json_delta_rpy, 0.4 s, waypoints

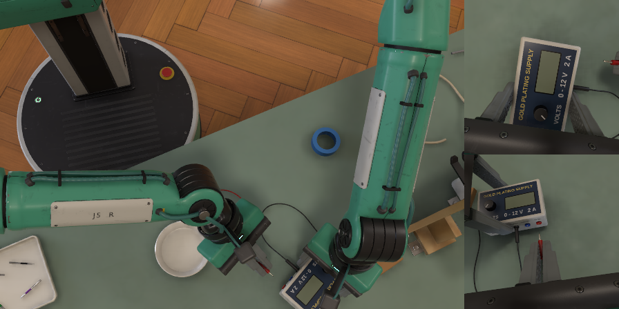R 628 298 51, 52 40 -75, 57 -82 -4, 4. L 668 396 36, 14 -21 -97, -83 -56 0, 70. Camera 693 217 901, -30 9 -95, 24 97 1

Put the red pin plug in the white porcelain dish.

{"right": {"position": {"x": -52.1, "y": -106.2, "z": 13.8}, "rotation": {"roll": -7.3, "pitch": 9.2, "yaw": -0.2}, "grip": 0.00}, "left": {"position": {"x": 0.0, "y": -0.2, "z": 0.6}, "rotation": {"roll": -0.1, "pitch": 0.0, "yaw": 0.1}, "grip": 0.54}}
